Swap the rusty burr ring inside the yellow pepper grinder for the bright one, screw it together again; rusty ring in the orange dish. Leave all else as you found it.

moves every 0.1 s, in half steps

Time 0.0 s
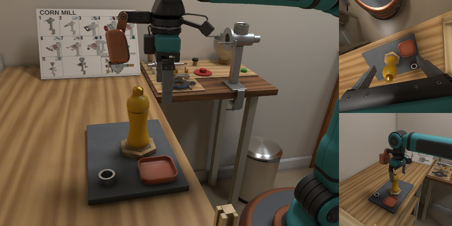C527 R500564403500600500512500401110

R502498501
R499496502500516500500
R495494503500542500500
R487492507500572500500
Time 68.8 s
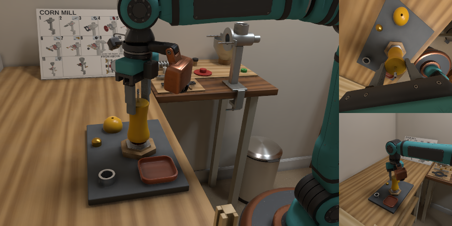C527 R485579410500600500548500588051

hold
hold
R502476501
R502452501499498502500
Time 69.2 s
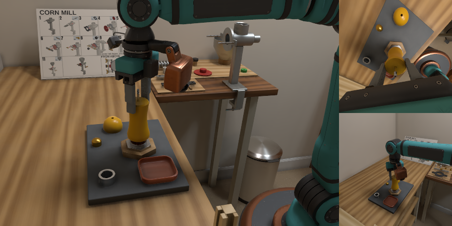C527 R485579410500600500548500588051

R502426501
R502410501500496502500
R502392501500494500500
R502376501500492500500
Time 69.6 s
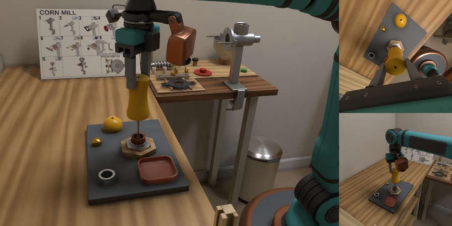C527 R485561410500600500545500589051

R503366503500490500500
R503370512500490500500
R505408538500492500500
R507458564500494500500
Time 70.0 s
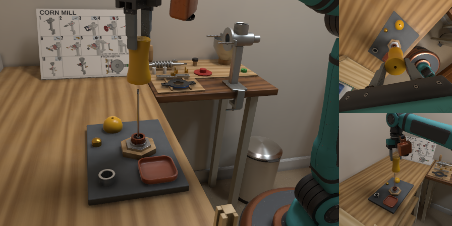C527 R485542412500600500540500591051

R507526574500494500500
R508578570
R506612560502496500500
R507624554502496500500
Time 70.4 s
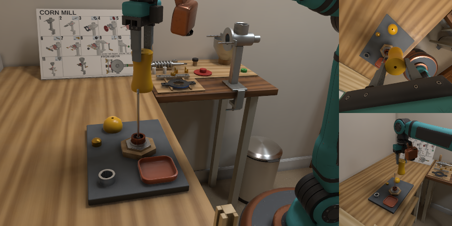C527 R486555426500600500537500593051

R506624550500496500500
R507622546500496500500
R505614538
R504600526
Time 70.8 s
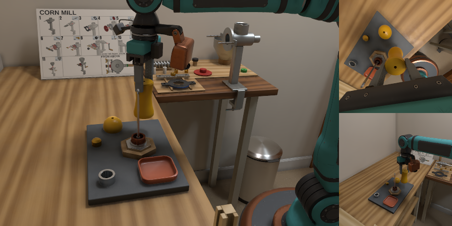C527 R487577434500600500535500594051

R503578514
R504558507
R504538501
R502522500
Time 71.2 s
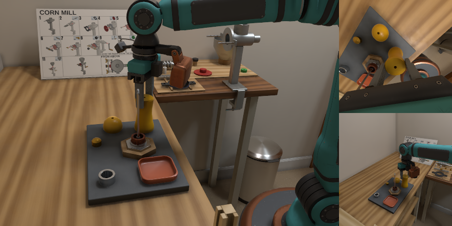C527 R487588435500600500535500594051

R502510500
hold
hold
R502500500500498500515
